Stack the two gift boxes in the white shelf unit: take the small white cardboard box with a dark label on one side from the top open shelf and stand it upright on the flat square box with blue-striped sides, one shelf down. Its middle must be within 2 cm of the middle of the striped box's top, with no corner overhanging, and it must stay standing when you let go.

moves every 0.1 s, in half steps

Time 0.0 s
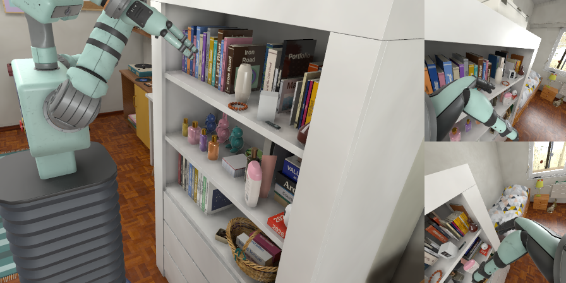C526 R483523414547556568568526432081t513490603i518589604m503590605e444507471 L438538540513560421401505487081t513510603i518411604m503411605e384576604

R498498498 L498498498
R494498497498504502500
R486500497497510506500
R472500499495522514500
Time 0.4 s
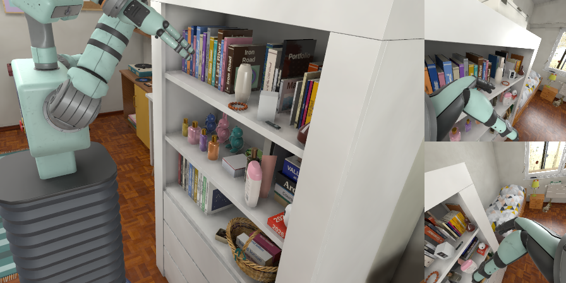C526 R481524414549559564563527427081t513490603i518589604m503590605e445508472 L438538540513560421401504488081t513510603i518411604m503411605e384576604

R458502498492534523500
R450504501489542529500e537544535
R446504503487546531500e543550532
R448506503487548531500
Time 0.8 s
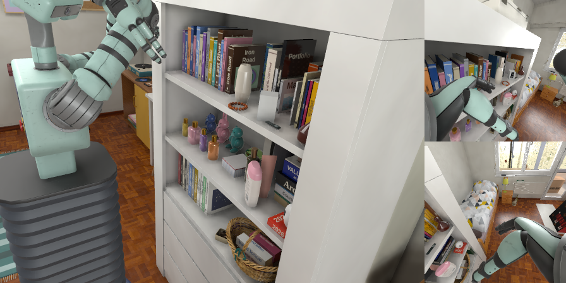C526 R471525414553574541530529409081t513490603i518589604m503590605e451517479 L438538541513560421401505487081t513510603i518411604m503411605e384576604

R448506503489548531500
R448506505491548533500e540548514
R449506509491548533500e551552505
R453506510491548531500e560556494
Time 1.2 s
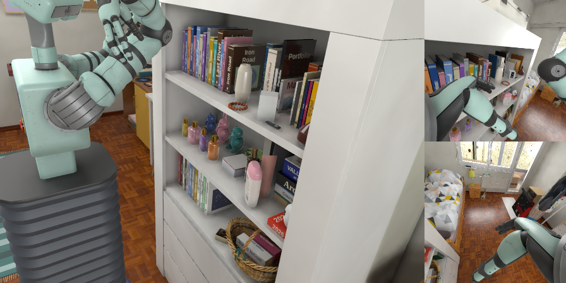C526 R460527415545588516489524404081t513490603i518589604m503590605e460528483 L438538541513560421401505487081t513510603i518411604m503411605e384576604

R453506512493550531500e553552491
R455506516495550531500e540548496
R457506518495550531500e536546495
R458506520495552529500e535546491
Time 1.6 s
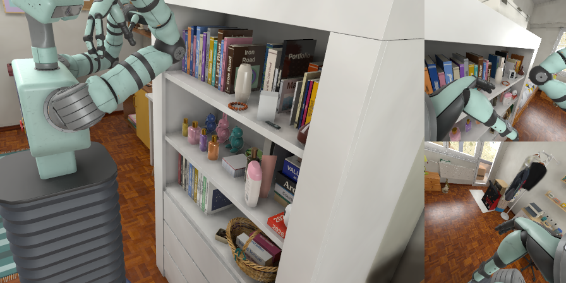C526 R451529418530595499454514412081t513490603i518589604m503590605e470538481 L438538540513560421401504487081t513510603i518411604m503411605e384576604

R460504522497552528500e533544489
R462504526499552528500
R464506527500554526500
R469506531502554524500
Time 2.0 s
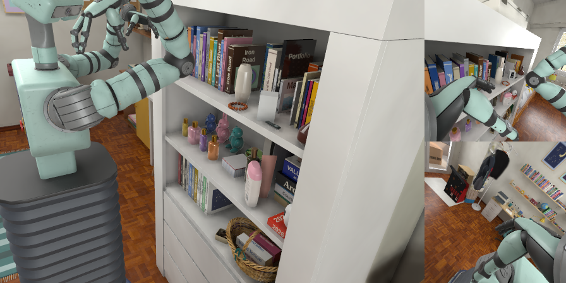C526 R441531425506599489419498441081t513490603i518589604m503590605e478548478 L438538541513560421401505487081t513510603i518411604m503411605e384576604

R473504533504556522500e530536475
R477504534506556520500e526532475
R479506538508556519500e536536454
R486506542507556515500e542536436
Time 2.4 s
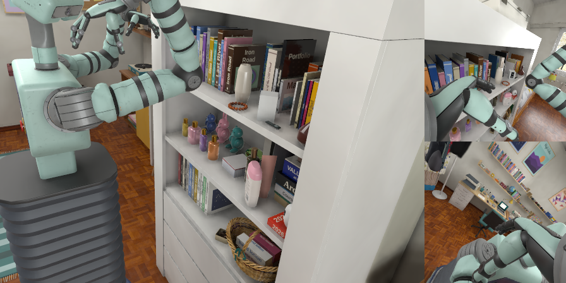C526 R437532433489599492404488474081t513490603i518589604m503590605e484555471 L438538541513560421401504487081t513510603i518411604m503411605e384576604

R492506541509558511500e534528439
R500508542511558507500
R504508546511558505500
R510508547510560501500
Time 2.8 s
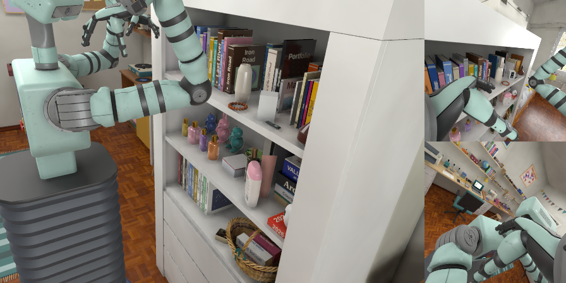C526 R437534443482598504403482515081t513490603i518589604m503590605e491561458 L438538540513560421401504487081t513510603i518411604m503411605e384576604

R519510548510560495500e523516403
R529512548511558489500e520516388
R539514547511556485500e510510389
R546514546508556481500e499502382 L498496496
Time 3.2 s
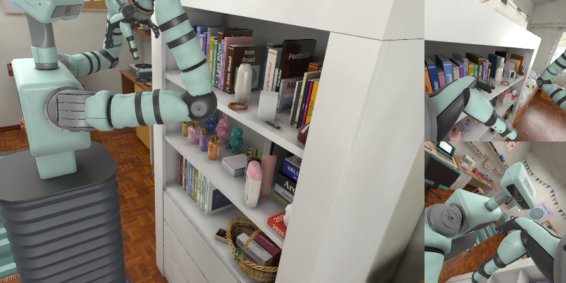C526 R443537455493599516417486554081t513490603i518589604m503590605e495563437 L438538540513560421401505487081t513510603i518411604m503411605e384576604

R554516545508556479500e489498383
R565516546508554475500e483492403
R572518543505552469500e481490421
R580520541503550468500
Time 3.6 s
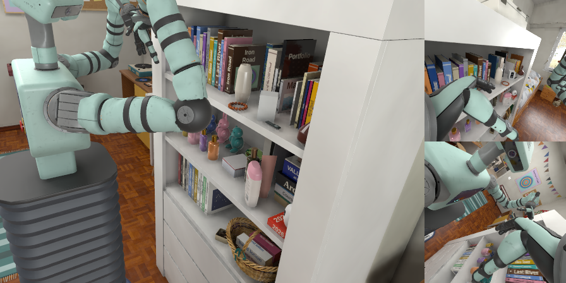C526 R461542466521596516447497585081t513490603i518589604m503590605e492562416 L438538540513560421401504488081t513510603i518411604m503411605e384576604

R588520540503550466500
R594520535503548464500
R595522529502542462500
R597524523502538462500
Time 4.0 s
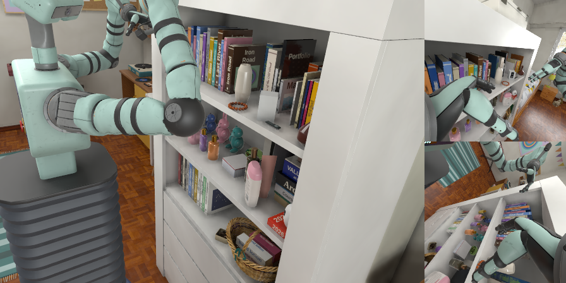C526 R483548473549587505478507597081t513490603i518589604m503590605e488560406 L438538540513560421401504488081t513510603i518411604m503411605e384576604

R598524521502536462500
R598526517502534462500e497516486
R600526513502530462500e501528490
R599528509503526464500
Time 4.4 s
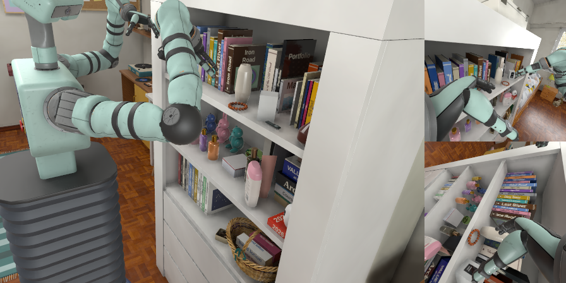C526 R506554476569571491504508600081t513490603i518589604m503590605e487563402 L438538540513560421401504487081t513510603i518411604m503411605e384576604

R597530507505524463500
R589526504505520463500e494528480
R576524499505514469500e488514477
R556516497504510476500e490510479
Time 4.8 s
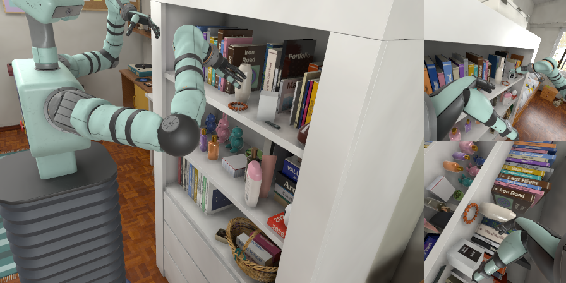C526 R525560477582555483519502598081t513490603i518589604m503590605e486569399 L438538540513560421401504487081t513510603i518411604m503411605e384576604

R534510497502506484500e495510488
R516500499501502490500e498504496
R504500500e500504500
hold
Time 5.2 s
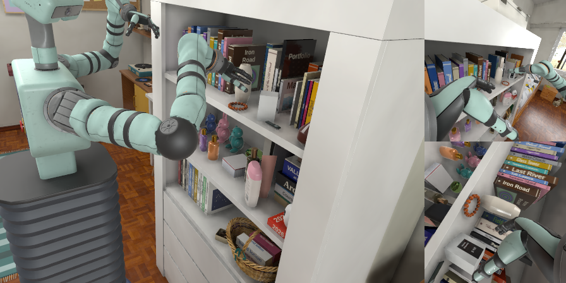C526 R529561476585550482521500598081t513490603i518589604m503590605e485570397 L438538540513560421401504487081t513510603i518411604m503411605e384576604

hold
hold
hold
hold
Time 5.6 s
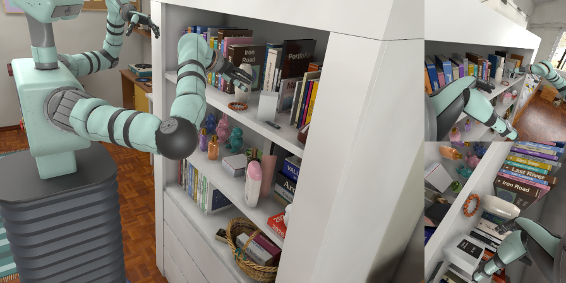C526 R529561476585550482521500598081t513490603i518589604m503590605e485570397 L438538540513560421401504488081t513510603i518411604m503411605e384576604

R494494499
hold
hold
hold
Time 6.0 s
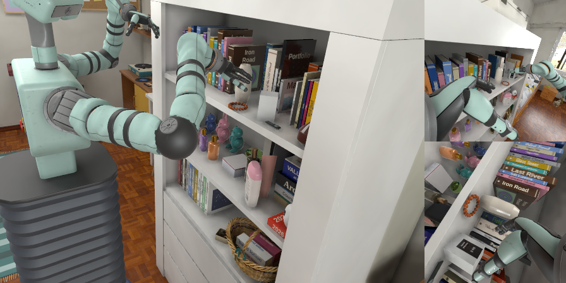C526 R529560476585550482521500598081t513490603i518589604m503590605e485570397 L438538540513560421401504488081t513510603i518411604m503411605e384576604

R508502499502502500500
R520508496
R533518493500502500500
R545526490500502500500
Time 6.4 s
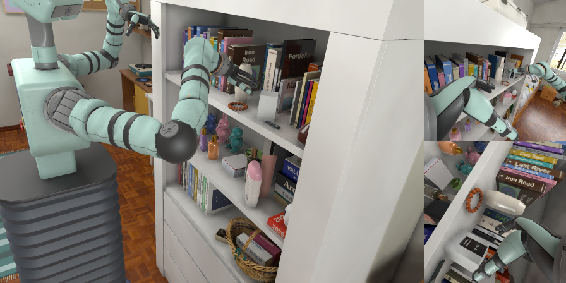C526 R534563476585550481522500598081t513490603i518589604m503590605e485572397 L438538540513560421401504487081t513510603i518411604m503411605e384576604

R545526490500502500500
R539522490
R526514494
R514508495
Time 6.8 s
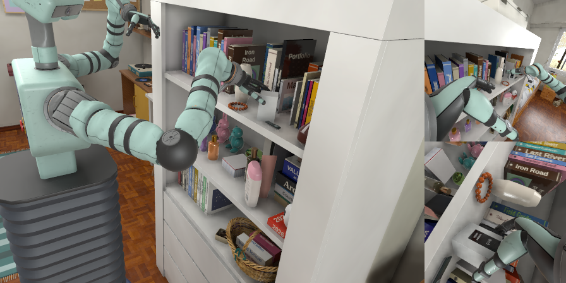C526 R543568474584550480523500597081t513490603i518589604m503590605e485577397 L438538540513560421401504487081t513510603i518411604m503411605e384576604

hold
hold
hold
R498496500
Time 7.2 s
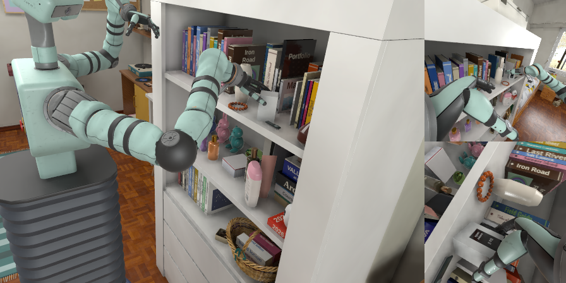C526 R543569473584550480523500597081t513490603i518589604m503590605e485577397 L438538540513560421401504488081t513510603i518411604m503411605e384576604

Rt500502501i500498501m500497500
Rt500505501i500495501m500495500
Rm500495500
Rt500506500i500495500m500495500
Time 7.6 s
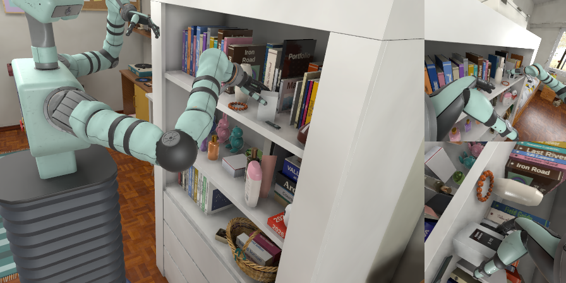C526 R544569473584550480523500597077t513494604i518584605m504585605e485577397 L438538540513560421401504487081t513510603i518411604m503411605e384576604

Rt500506500i500495500m500495500
Rt500506500i500495500m500495500
Rt500506500i500495500m500495500
Rt500506500i500495500m500495500
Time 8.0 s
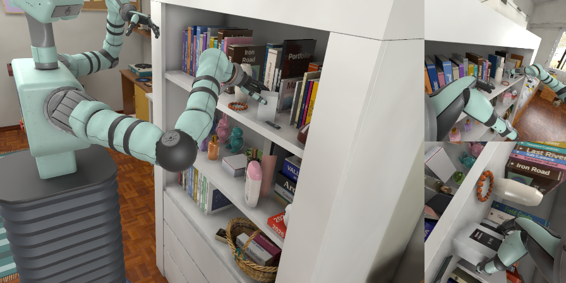C526 R544569473584550480523500597064t513502604i518577605m504579605e485577397 L438538540513560421401504488081t513510603i518411604m503411605e384576604

Rt500506500i500495500m500495500
Rt500506500i500495500m500495500
Rt500501500i500495500m500495500
Ri500495500m500495500
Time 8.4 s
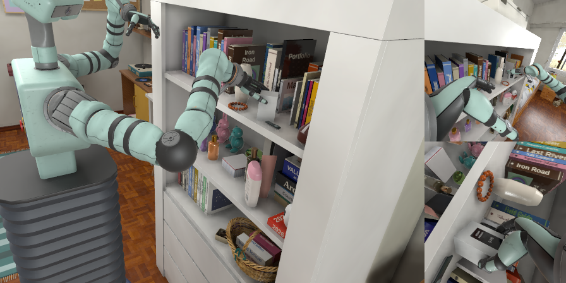C526 R544569473584550480523500597054t513506604i518571605m504573605e485577397 L438538540513560421401504488081t513510603i518411604m503411605e384576604

Ri500495500m500495500
Ri500495500m500495500
Ri500495500m500495500
Ri500501500m500495500
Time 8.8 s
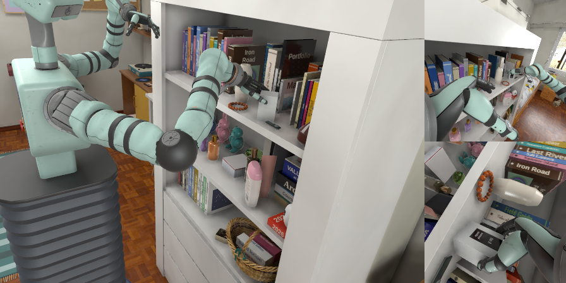C526 R544569473584550480523500597050t513505604i518567605m504568605e485577397 L438538540513560421401504487081t513510603i518411604m503411605e384576604

Rt500502500i500499500m499500500
Rt500511500i500495499m500499499
Rt500519499i500489499m500496499
Rt501524497i500485497m500492498
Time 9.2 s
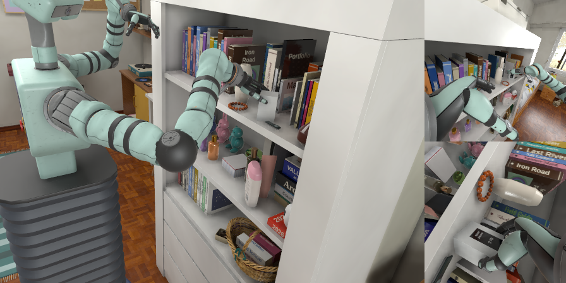C526 R544569473584550480523500597047t513507605i518567605m503567605e485577397 L438538540513560421401504488081t513510603i518411604m503411605e384576604

hold
R496486500t501523496i499484497m500491498
R494476501
R490472501t501523497
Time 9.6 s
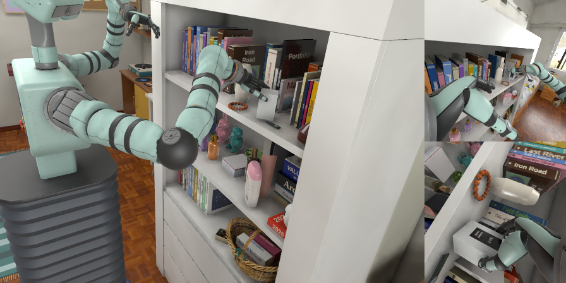C526 R543566473584550480523500597046t513507604i517566605m503567605e485576397 L438538540513560421401504487081t513510603i518411604m503411605e384576604

R486474501
R488482501
hold
hold
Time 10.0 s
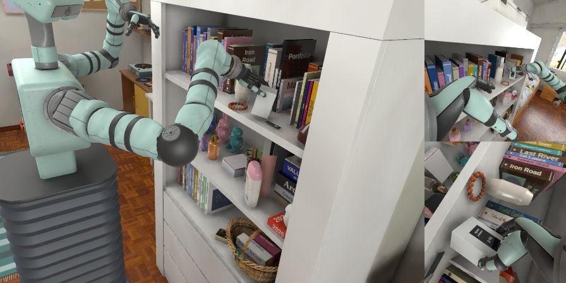C526 R542564474584550480523500597047t514507605i517566605m503566605e485574398 L438538540513560421401504488081t513510603i518411604m503411605e384576604

hold
R484496498
R465492495
R443488491
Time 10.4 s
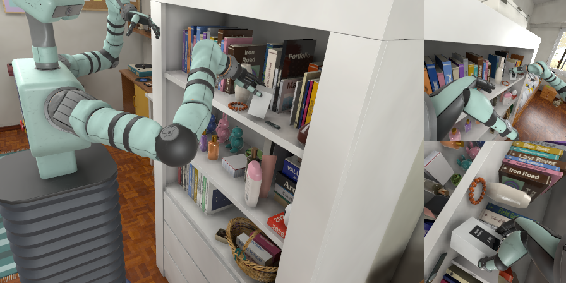C526 R538563473584550480523500597047t514507605i517566605m503566605e485573396 L438538540513560421401504488081t513510603i518411604m503411605e384576604

R426488487500496500500e479478468
R410494484502484496500
R400500485501472494500
R407516493499466492500t499524497
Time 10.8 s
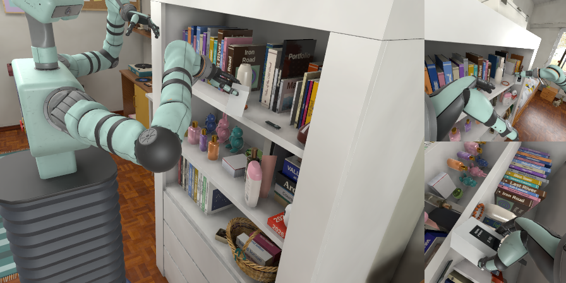C526 R518563471588546494508498600047t514507605i517566605m503566605e477571386 L438538540513560421401504488081t513510603i518411604m503411605e384576604

R422534501499464492500
R443548511501464492500
R460556520501462492500
R470562523501462490500
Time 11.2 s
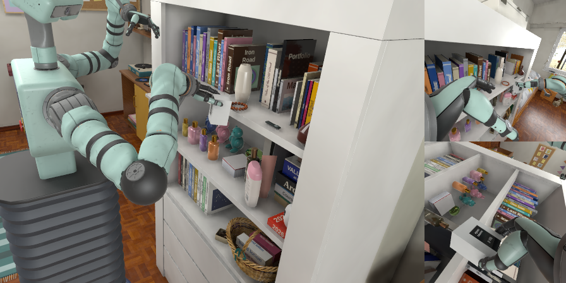C526 R508573474590541516483498599046t513507605i517566605m503566605e471587380 L438538540513560421401504488081t513510603i518411604m503411605e384576604

R474562525501464490500
R477566528501464490500
R477574530501464490500
R475582534501468492500e468556499
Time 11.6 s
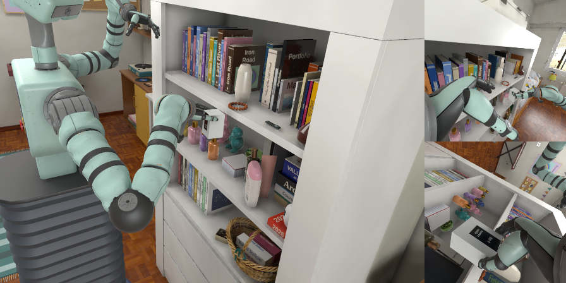C526 R503591482584533543454500589046t513507605i517566605m503566605e464605380 L438538540513560421401504488081t513510603i518411604m503411605e384576604

R476588540501474494500e474548506
R480592546500486496500e482556522
R487592551e487564537
R499588558
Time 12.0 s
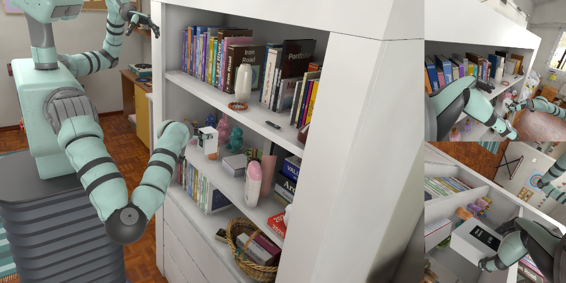C526 R500612493581531550447502585046t513507605i517566605m503566605e459618384 L438538540513560421401504487081t513510603i518411604m503411605e384576604

R516580563
R538566567
R560550567e538516565
R576532563
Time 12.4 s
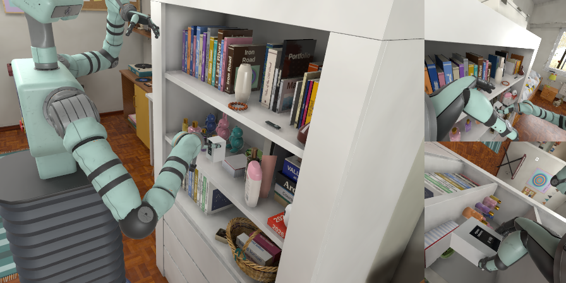C526 R510626507581531551446502584046t513507605i517566605m503566605e463627398 L438538540513560421401504487081t513510603i518411604m503411605e384576604

R586518558
R583510552
R575506547500500500500
R558504537e540474544
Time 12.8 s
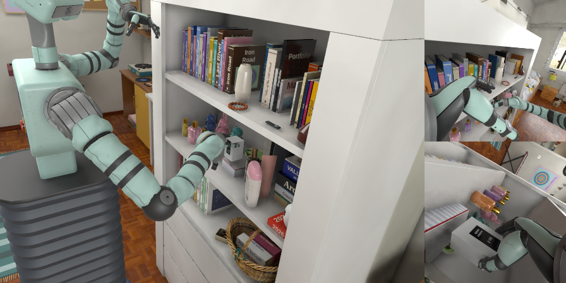C526 R528630519580531551446501584046t513507605i517566605m503566605e473624412 L438538540513560421401504487081t513510603i518411604m503411605e384576604

R542504524
R530502515
R519500510
R511498505
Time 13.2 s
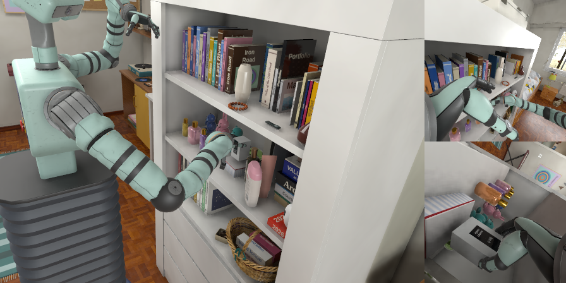C526 R534632523580531551446502584046t513507605i517566605m503566605e477621417 L438538540513560421401504487081t513510603i518411604m503411605e384576604

R502498500
hold
hold
hold
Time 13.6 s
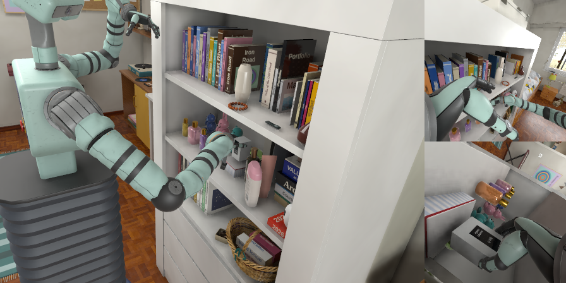C526 R534632522580531551446502584046t513507605i517566605m503566605e477621418 L438538540513560421401504487081t513510603i518411604m503411605e384576604

R496498496
R495502494502500502500
R495504492504500502500
R495506494
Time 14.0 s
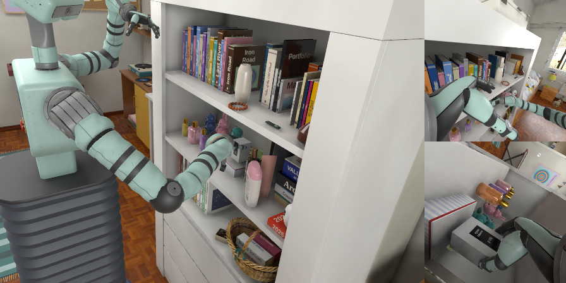C526 R534633521580531551446500584046t513507605i517566605m503566605e477622417 L438538540513560421401504488081t513510603i518411604m503411605e384576604

R496506498
R496506500
R498506498
R498504498
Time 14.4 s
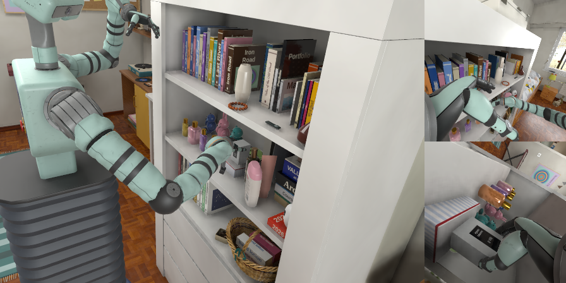C526 R534635521580531551446500584046t513507605i517566605m503566605e476622417 L438538540513560421401504488081t513510603i518411604m503411605e384576604

R498504498
hold
hold
hold
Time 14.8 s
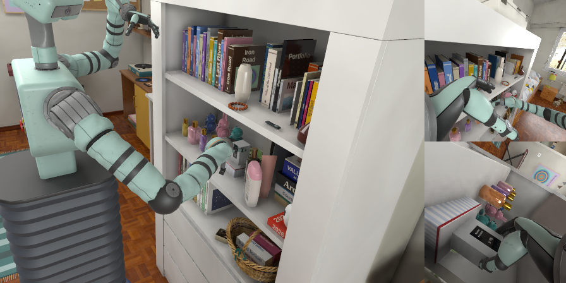C526 R533636521580531551446500584046t512507605i517566605m503566605e476623417 L438538540513560421401505488081t513510603i518411604m503411605e384576604

R498496498
hold
hold
Rt502523496i500486498m501492499
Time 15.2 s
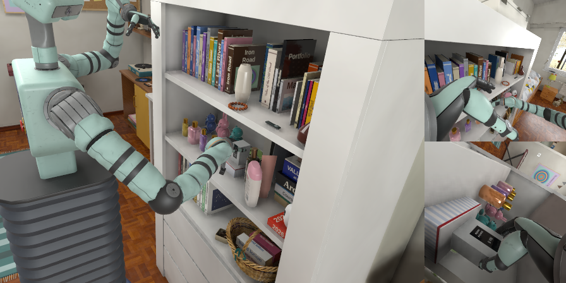C526 R533636521580531551446499584046t512507605i517566605m503566605e476623416 L438538540513560421401504487081t513510603i518411604m503411605e384576604

hold
hold
hold
hold
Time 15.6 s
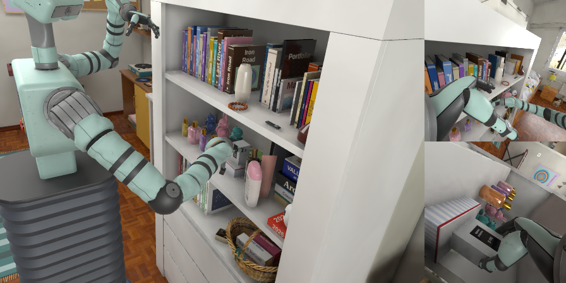C526 R533636521580531551446499584047t512507604i517566605m504567605e476622416 L438538540513560421401504488081t513510603i518411604m503411605e384576604

hold
Rt501515499i500490499m500495499
Rt500504500i500498500m500499500
Rt500499500i500501500m500501500
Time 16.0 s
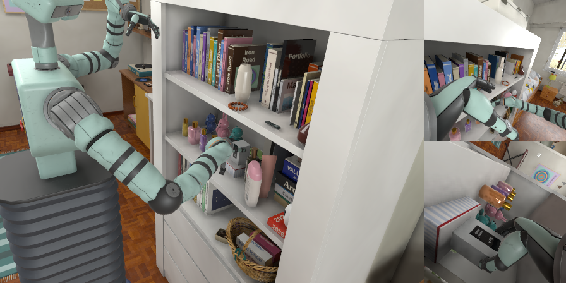C526 R533636521580531551446500584048t512506604i517567605m503567606e476622416 L438538540513560421401504488081t513510603i518411604m503411605e384576604

Rt500499500i500501500m500501500
Rt500499500i500502500m500502500
Rt500498500i500502500m500503500
Rt500494500i500508500m500507500
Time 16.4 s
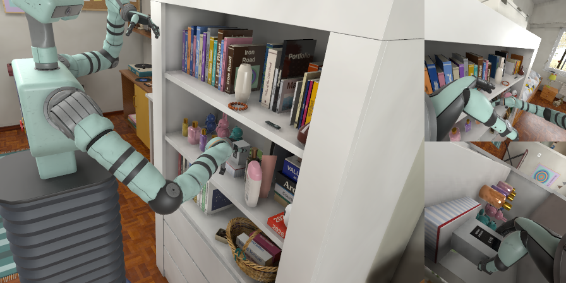C526 R533636521580531551446500584052t512504604i517569605m503569606e476622416 L438538540513560421401504488081t513510603i518411604m503411605e384576604

Rt500490500i500512500m500512500
Rt501487499i500516499m500516499
Rt501490498m500514499
Rt501494499i500508499
